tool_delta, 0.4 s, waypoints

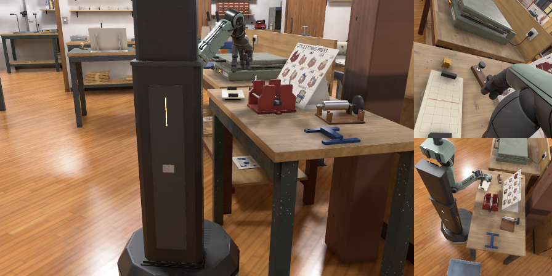R 159 254 1822, 0 100 -1, 47 1 88, 113, tips 20 -11 148, 31 120 150, 9 123 150, -13 49 80. Base. Camera 1300, 0 32 95, 100 0 0

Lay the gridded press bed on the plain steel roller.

R556561559499501459502t500498500i500505499m500503500r500500499 B500500499
